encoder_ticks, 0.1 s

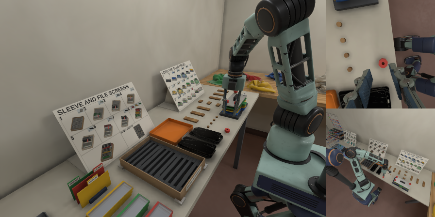R joints -63 28 -108 133 31 59 20, 290 -151 949, 1 -1 -100, -99 -11 -1, 36. Torso joints 280. Base. Camera 81 680 1360, 55 -71 -44, -80 -59 -5
1328,2367,818,3564,2405,2722,2272,36,280,0,0,2048

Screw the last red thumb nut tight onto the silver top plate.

1346,2287,918,3617,2361,2602,2139,36,280,0,0,2048
